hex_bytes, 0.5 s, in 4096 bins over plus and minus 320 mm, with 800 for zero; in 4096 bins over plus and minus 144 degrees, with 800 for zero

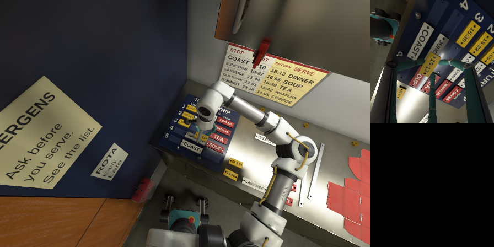R 85 748 308, 0 100 0, 41 0 91, 40, tips 0 -29 199, 21 13 199, -21 13 198. Base. Camera 820, 0 89 45, 100 0 0

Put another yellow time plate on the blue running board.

A916FC87C7FE803819DC98008008007EC80C7FF81780B7FA800800800
